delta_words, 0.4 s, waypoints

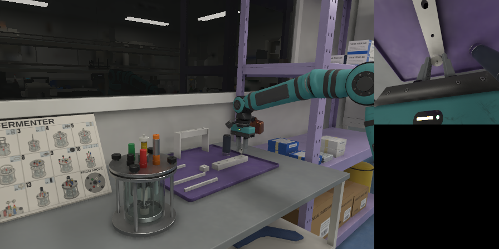R 271 351 1199, 0 100 0, -65 0 76, 26. Base. Camera 1212, 0 19 98, 100 -2 0

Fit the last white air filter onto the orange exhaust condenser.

R left 82 up 95 near 122 cw 1 close 26 B500500500
